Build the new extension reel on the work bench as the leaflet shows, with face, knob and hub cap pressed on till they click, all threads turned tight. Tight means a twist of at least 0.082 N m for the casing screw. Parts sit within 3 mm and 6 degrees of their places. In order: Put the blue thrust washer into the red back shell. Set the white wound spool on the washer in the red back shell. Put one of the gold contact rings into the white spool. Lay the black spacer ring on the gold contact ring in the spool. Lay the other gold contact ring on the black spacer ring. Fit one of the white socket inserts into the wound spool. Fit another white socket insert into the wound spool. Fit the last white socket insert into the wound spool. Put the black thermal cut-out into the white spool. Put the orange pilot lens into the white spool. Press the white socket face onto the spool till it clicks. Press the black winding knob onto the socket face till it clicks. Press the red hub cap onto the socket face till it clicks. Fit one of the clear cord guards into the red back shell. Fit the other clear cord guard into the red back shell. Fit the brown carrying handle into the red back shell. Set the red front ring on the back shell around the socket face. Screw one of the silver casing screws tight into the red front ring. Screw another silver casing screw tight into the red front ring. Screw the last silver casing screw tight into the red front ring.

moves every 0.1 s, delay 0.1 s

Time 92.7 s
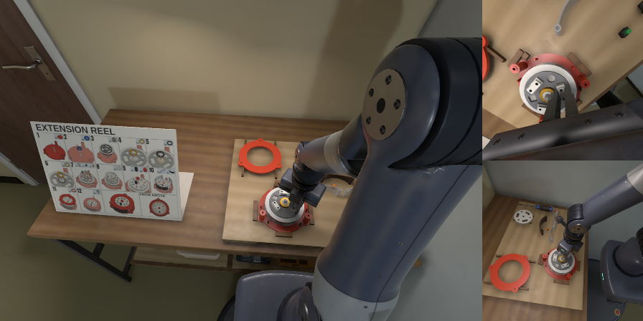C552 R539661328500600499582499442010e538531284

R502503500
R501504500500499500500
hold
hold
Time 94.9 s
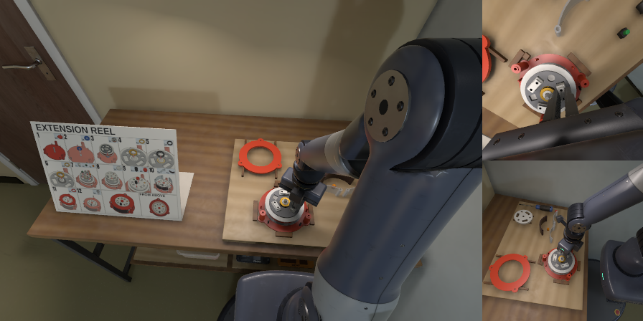C552 R539661328500600499582499443010e539531283

R501504500
R500504500
R500503499
hold
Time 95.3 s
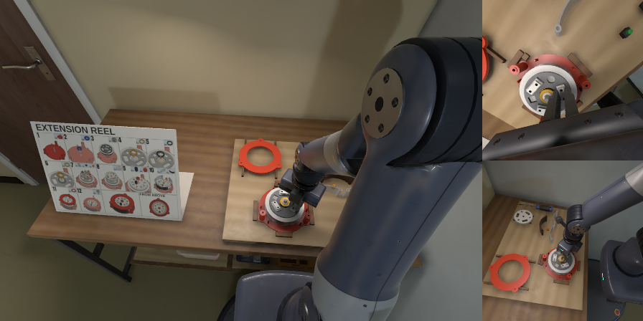C552 R539662329500600499582499443010e539531284

hold
hold
R500500500500500500510
R500500500500500500508
hold
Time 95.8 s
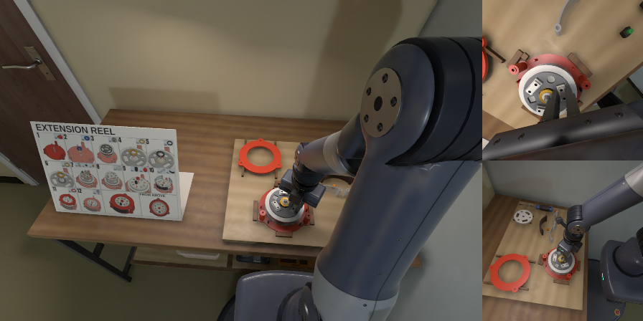C552 R539663329500600499582499443018e539532285

hold
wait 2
R503490499500499500500
R508482498500497500505
R520485496500493500500
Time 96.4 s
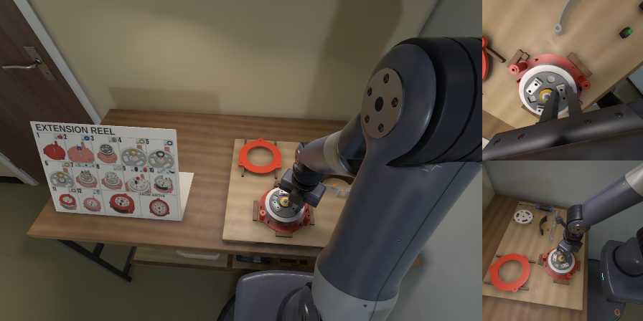C552 R540661328500600498583499444018e539531283

R533493494500488500500
R544498492500484500500
R551500491501481500500
R553500490501480500500
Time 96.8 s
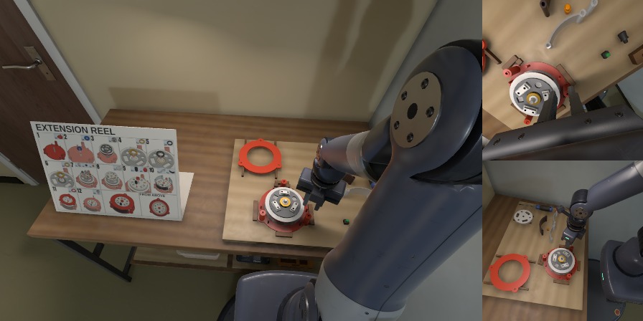C552 R552657326500600499591500458023e543530278

R552500490500480499500
R545503491500483499500
R537507493500486499500
R523513496500491499500
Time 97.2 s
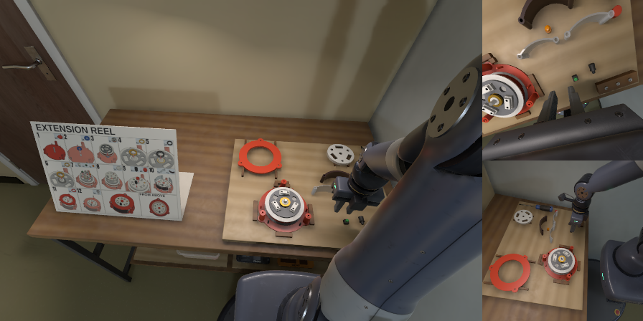C552 R574657322499600500599501485023e551530278

R510518498
R503515499
R501509500
hold
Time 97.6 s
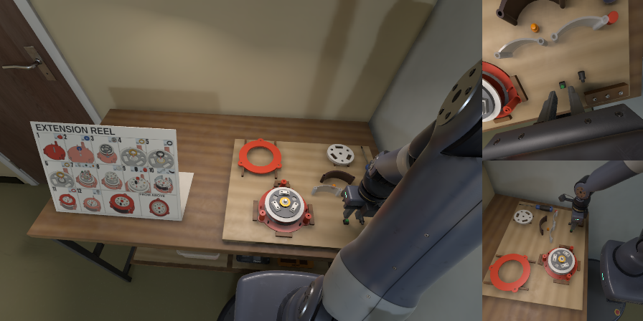C552 R580664321500600500600500493023e556533283

hold
hold
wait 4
R500509499500501500500
R500518500500503500500
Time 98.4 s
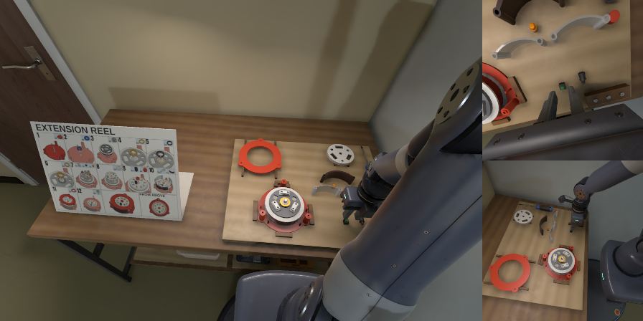C552 R580664321500600500600500493023e557533284

R500519500500503500500
R500515500
R500510499
R500505499
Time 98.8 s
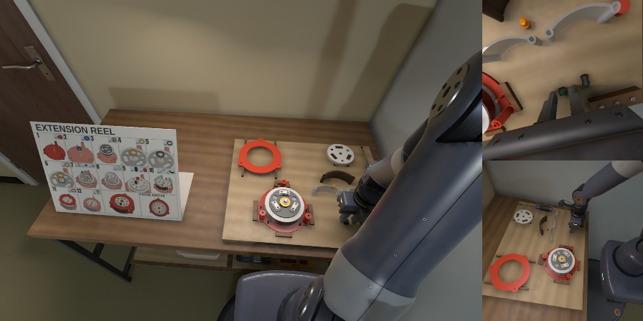C552 R580672321500600500600500490023e561537290

R500502499
hold
R500500500
R500500500500500500476
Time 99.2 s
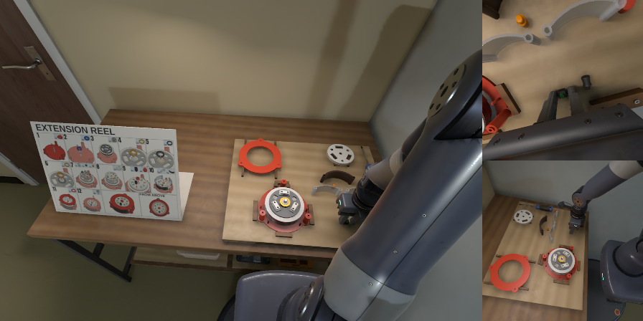C552 R580674321500600500600500490023e562538291

hold
hold
hold
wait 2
R500487500
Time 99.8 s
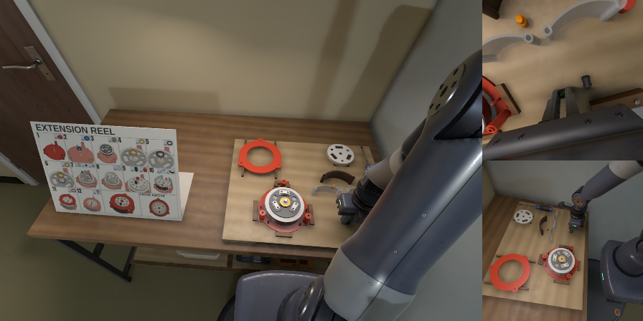C552 R580674321500600500600500490012e562538292

R500474500
R497465500500501500500
R492462502500502500500
R478470506500506501500
